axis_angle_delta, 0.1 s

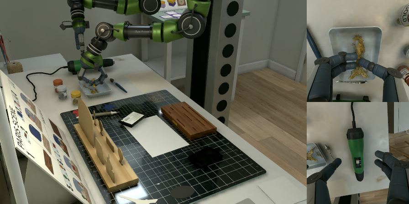R 432 -269 112, 0 0 -100, -18 -98 0, 80, tips 0 -49 146, 12 48 146, -12 48 146. L 455 -38 30, -1 -1 -100, 99 -14 0, 2, tips 0 10 130, 12 -9 131, -12 -9 131. Base. Camera 817 1213 634, -40 -78 -47, -89 46 0

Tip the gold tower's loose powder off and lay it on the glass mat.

right position: 0.0 0.0 0.0; gripper: 8.0; thumb: 0.0 0.1 0.0; index: 0.0 -0.1 0.1; middle: 0.0 -0.1 0.1
left position: 0.1 -0.3 0.8; rotation: 0.03 1.00 -0.04 12.8; gripper: 0.0; thumb: 0.0 -0.5 -0.3; index: 0.0 0.3 -0.1; middle: 0.0 0.4 -0.2
base: 0.0 0.0 0.0
